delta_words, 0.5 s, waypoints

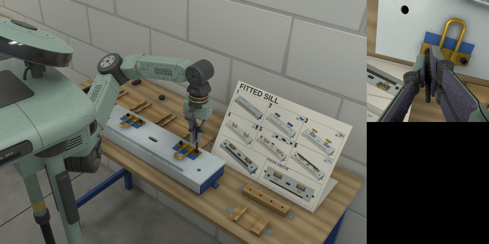R 50 835 1072, -1 100 -3, -90 0 43, 5. Base. Camera 976, 0 59 81, 100 -1 0

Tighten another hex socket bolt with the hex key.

R left 3 away 4 cw 66 close 5 B501499500
